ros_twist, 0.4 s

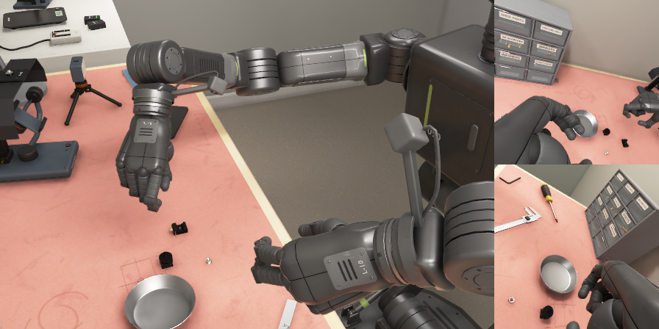R 652 -65 120, 2 6 -100, 51 86 6, 19, tips 16 23 106, 17 69 107, 6 44 74, -10 40 66, -22 39 59. L 567 197 232, -12 -82 -56, -98 0 21, 32, tips 15 -23 124, 23 -71 125, 6 -71 125, -10 -40 66, -21 -39 59. Camera 771 526 616, -34 -74 -58, -91 42 0

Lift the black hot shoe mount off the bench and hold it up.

right_twist: {linear: {x: 0.026, y: 0.047, z: -0.137}, angular: {x: 0.01, y: -0.02, z: 0.40}}
right_gripper: {position: 0.022}
right_thumb: {thumb_x: 0.000, thumb_y: 0.000, thumb_z: 0.000}
right_index: {index_x: 0.000, index_y: 0.000, index_z: 0.000}
right_middle: {middle_x: 0.000, middle_y: 0.000, middle_z: 0.000}
right_ring: {ring_x: 0.000, ring_y: 0.000, ring_z: 0.000}
right_little: {little_x: 0.000, little_y: 0.000, little_z: 0.000}
left_twist: {linear: {x: 0.023, y: -0.035, z: -0.019}, angular: {x: -0.64, y: 0.14, z: 0.07}}
left_gripper: {position: 0.036}
left_thumb: {thumb_x: 0.000, thumb_y: 0.000, thumb_z: 0.000}
left_index: {index_x: 0.000, index_y: 0.000, index_z: 0.000}
left_middle: {middle_x: 0.000, middle_y: 0.000, middle_z: 0.000}
left_ring: {ring_x: 0.000, ring_y: 0.000, ring_z: 0.000}
left_little: {little_x: 0.000, little_y: 0.000, little_z: 0.000}
